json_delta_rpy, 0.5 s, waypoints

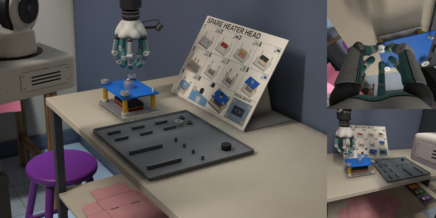R 620 262 135, 0 0 -100, -98 -19 0, 36, tips 0 -26 147, 24 -8 147, 15 21 147, -15 21 147, -25 -8 146. Base. Camera -484 -1125 645, 63 69 -36, 74 -67 1

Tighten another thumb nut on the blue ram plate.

{"arm": {"position": {"x": 1.5, "y": -1.3, "z": -22.0}, "rotation": {"roll": 0.0, "pitch": -0.1, "yaw": -0.1}, "thumb": {"thumb_x": 0.0, "thumb_y": 0.2, "thumb_z": -0.8}, "index": {"index_x": 0.4, "index_y": -0.8, "index_z": -0.3}, "middle": {"middle_x": 0.6, "middle_y": 0.0, "middle_z": -0.3}, "ring": {"ring_x": 0.5, "ring_y": 0.4, "ring_z": -0.7}, "little": {"little_x": 0.1, "little_y": 0.0, "little_z": 0.0}}, "base": {"forward": 0.0, "left": 0.1, "turn_left": 0.0}}
